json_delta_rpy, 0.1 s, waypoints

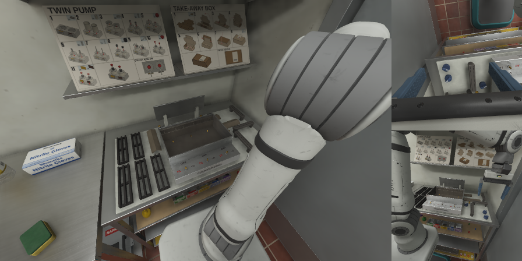R 237 -402 1201, 0 0 -100, -1 100 0, 110. Base. Camera 0 119 1542, 68 -25 -68, -35 -94 0

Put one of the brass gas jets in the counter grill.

{"arm": {"position": {"x": 0.2, "y": 0.9, "z": 0.9}, "rotation": {"roll": -0.1, "pitch": -0.2, "yaw": -0.5}}, "base": {"forward": 3.0, "left": -0.6, "turn_left": 1.1}}
